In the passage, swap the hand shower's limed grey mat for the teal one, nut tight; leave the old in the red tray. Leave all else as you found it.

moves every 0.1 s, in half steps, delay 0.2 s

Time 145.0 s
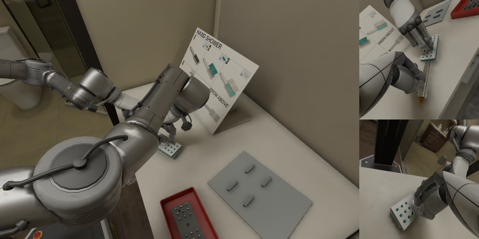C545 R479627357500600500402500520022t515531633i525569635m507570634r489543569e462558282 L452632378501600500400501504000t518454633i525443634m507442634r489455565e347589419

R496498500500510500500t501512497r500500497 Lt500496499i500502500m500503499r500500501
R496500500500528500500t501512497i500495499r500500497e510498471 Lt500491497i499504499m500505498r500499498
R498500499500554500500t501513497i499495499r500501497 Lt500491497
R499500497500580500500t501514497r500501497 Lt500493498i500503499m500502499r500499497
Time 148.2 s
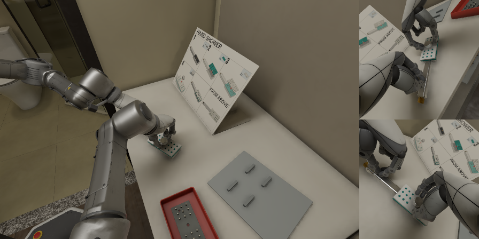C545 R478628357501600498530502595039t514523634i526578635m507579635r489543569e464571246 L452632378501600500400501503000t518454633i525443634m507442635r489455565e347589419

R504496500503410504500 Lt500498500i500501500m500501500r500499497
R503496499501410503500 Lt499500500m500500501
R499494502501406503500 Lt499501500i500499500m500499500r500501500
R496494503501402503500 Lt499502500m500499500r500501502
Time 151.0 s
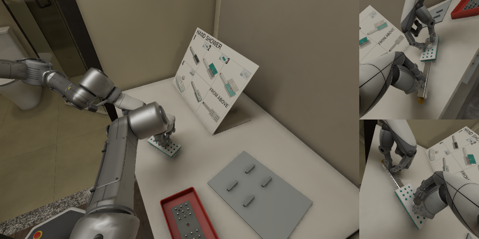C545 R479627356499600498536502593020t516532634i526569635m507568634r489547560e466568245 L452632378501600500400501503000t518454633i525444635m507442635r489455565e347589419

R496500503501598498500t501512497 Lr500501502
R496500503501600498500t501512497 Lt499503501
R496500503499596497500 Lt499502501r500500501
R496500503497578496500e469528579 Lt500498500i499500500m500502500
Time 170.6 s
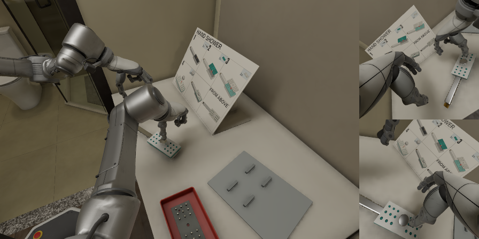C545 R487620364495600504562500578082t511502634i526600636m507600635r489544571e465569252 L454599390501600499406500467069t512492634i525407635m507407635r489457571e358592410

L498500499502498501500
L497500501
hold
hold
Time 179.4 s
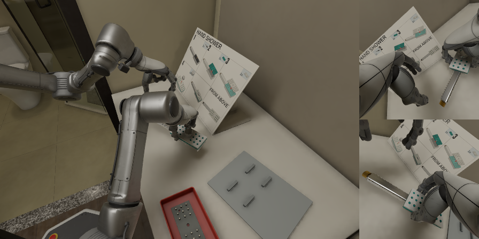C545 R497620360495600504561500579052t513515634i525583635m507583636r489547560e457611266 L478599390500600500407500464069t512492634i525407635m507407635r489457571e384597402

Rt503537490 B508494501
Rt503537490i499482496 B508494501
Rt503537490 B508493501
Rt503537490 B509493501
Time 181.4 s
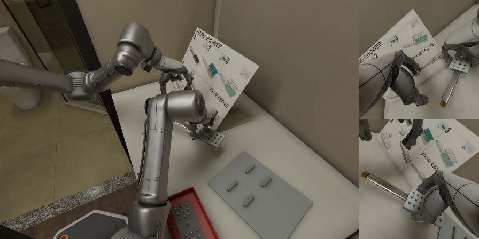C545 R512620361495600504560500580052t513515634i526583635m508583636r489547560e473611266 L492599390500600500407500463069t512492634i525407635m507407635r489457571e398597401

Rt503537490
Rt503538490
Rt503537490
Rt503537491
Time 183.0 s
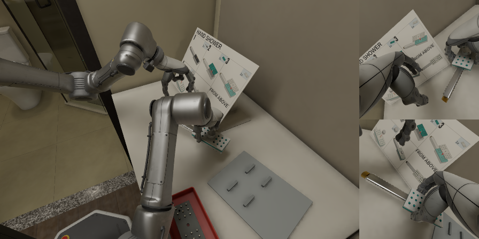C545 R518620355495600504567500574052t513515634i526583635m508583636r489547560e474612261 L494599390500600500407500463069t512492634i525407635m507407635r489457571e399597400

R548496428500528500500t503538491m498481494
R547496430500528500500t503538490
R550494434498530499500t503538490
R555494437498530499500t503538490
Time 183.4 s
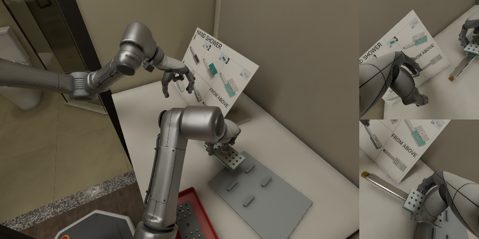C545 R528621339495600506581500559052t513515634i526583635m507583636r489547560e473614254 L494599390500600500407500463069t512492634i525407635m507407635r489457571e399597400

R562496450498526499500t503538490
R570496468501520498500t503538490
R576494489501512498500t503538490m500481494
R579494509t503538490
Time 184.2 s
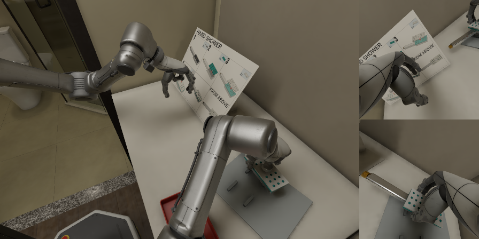C545 R559621330496600507593501538052t513515634i526583635m507583636r489547560e485604257 L494599390500600500407500463069t512492634i525407635m507407635r489457571e399597400

R575492534501498498500t503538491
R576492537t503538491
R574492536502498496500t503538490
R569498533500498496500t503538490
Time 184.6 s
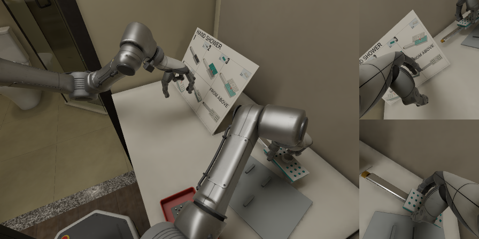C545 R576621337495600506592502539052t513515634i526583635m507583636r489547560e493591267 L494599390500600500407500463069t512492634i525407635m507407635r489457571e399597400

R553508524t503538490
R529522514t503538490
R511534506t503538490
R501536503t503538490
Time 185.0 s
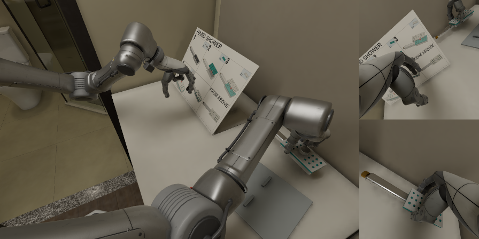C545 R591624343496600506592501540052t513515634i526583635m507583636r489547560e498580278 L494600390500600500407500463069t512492634i525407635m507407635r489457571e399597400

R497528501t503538490
R496520500t503538490
R496510500t503538490
Rt503538490
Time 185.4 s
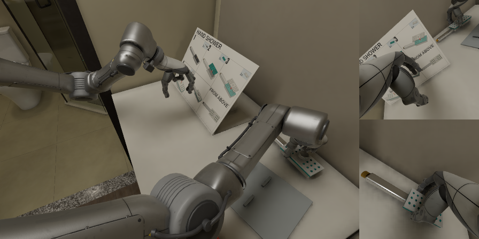C545 R592632343497600506592501540052t513515634i526583635m507583636r489547560e497580280 L494599390500600500407500463069t512492634i525407635m507407635r489457571e399597400

R494498499t503537490
Rt503538490
Rt503537490
Rt502534492i499484497m499483495
Rt502532493i499485497m499484495
R494500499t501518498i499492499m500491498
Rt500502500i500499500m500499500
R496500500t500499500i500501500m501500500
Rm500501500
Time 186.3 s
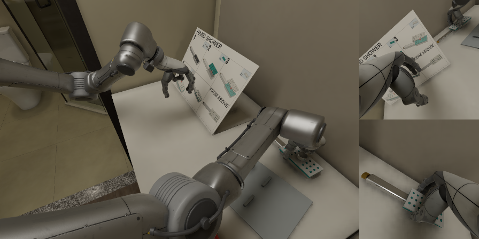C545 R592633344497600506592500540053t513514634i526583635m507584636r489547560e497580280 L494599390500600500407500463069t512492634i525407635m507407635r489457571e399597400

Rt500499500i500501500m500501500
Ri500501500m500501500
Rt499496500i500506500m500506500r500499503
Rt499494500i500509500m500508500r500499505
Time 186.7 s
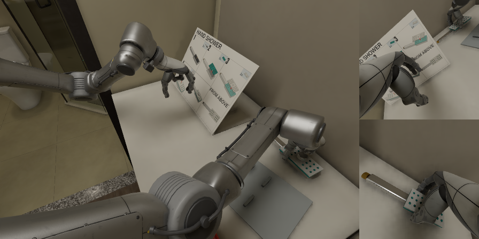C545 R592633344497600506592500540057t512512634i526585635m507585636r489547560e497579280 L494599390500600500407500463069t512492634i525407635m507407635r489457571e399597400

Rt499497500i500506500m500506500r500499506
Rr500499506
Rt500499500i500503500m500503500r500499505
Rr500498504
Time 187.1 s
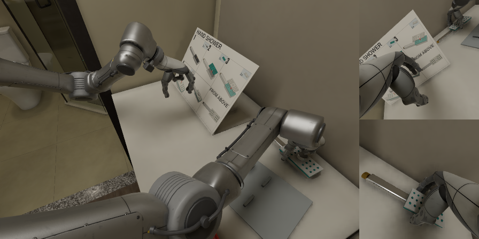C545 R592633344497600506592500540069t512508634i526592635m507592636r489545567e497580280 L494599390500600500407500463069t512492634i525407635m507407635r489457571e399597400

Rt500498500i500504500m500503500
Rm500502500
Rr500500501
hold
R495488497
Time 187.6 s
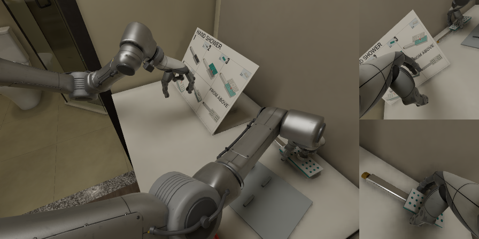C545 R592633344497600506592500540074t511506634i526597635m507596636r489543571e497580280 L494599390500600500407500463069t512492634i525407635m507407635r489457571e399597400

R495470497
R495452497
R491442495
R476442489t499496500i500503500m500504500
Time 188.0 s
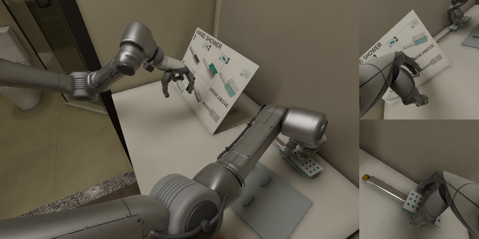C545 R591628344497600506592500540075t511506634i526597635m507596636r489544571e497580279 L494599390500600500407500463069t512492634i525407635m507407635r489457571e399597400

R454444479498498499500e498528458
R435446469i500503500e492542448
R423446462496500500500t499495500i500505500m499504500e487542452
R417446464495500502500
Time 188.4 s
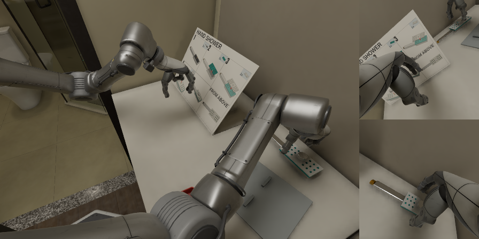C545 R583616340499600506591499541081t511502634i526600636m507600636r489544571e496587269 L494599390500600500407500463069t512492634i525407635m507407635r489457571e399597400

R417444464495498502500t499494500i500506500m500506500
R420446463495498502500t500497500i500503500m500504500
R425450466495500502500t499495500i500505500m500506500
R437456473495500502500
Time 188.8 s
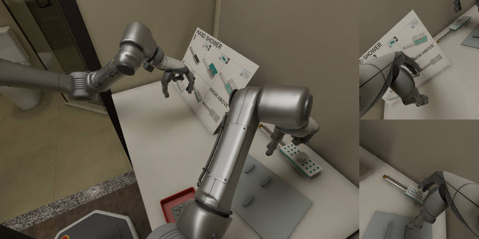C545 R566604332500600503591498541094t510496634i526606636m507606636r489544571e492595260 L494599390500600500407500463069t512492634i525407635m507407635r489457571e399597400

R454468479t499495499i500505500m500506500
R470480488
hold
hold
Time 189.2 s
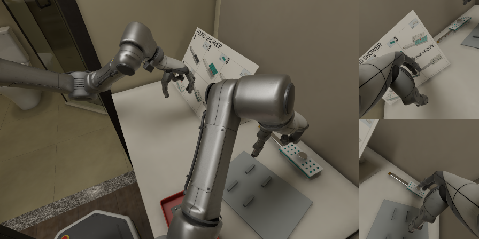C545 R555597327500600501591499541104t509490633i526611635m507612636r489544571e491598257 L494599390500600500407500463069t512492634i525407635m507407635r489457571e399597400

R498498499
hold
hold
hold
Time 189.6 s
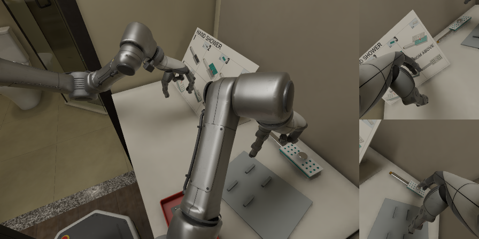C545 R555597327500600501591500541104t509490633i526611635m507613636r489544571e491597258 L494599390500600500407500463069t512492634i525407635m507407635r489457571e399597400

hold
hold
hold
hold
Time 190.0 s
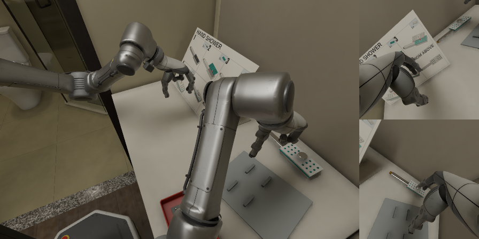C545 R555597327500600501591500541104t509490633i526611635m507613636r489544571e491597258 L494599390500600500407500463069t512492634i525407635m507407635r489457571e399597400

hold
hold
hold
hold
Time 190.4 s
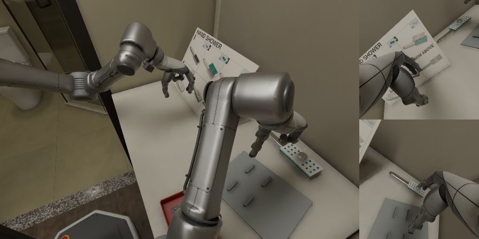C545 R555597327500600500591500541104t509490633i526611635m507613636r489544571e491597258 L494599390500600500407500463069t512492634i525407635m507407635r489457571e399597400

done
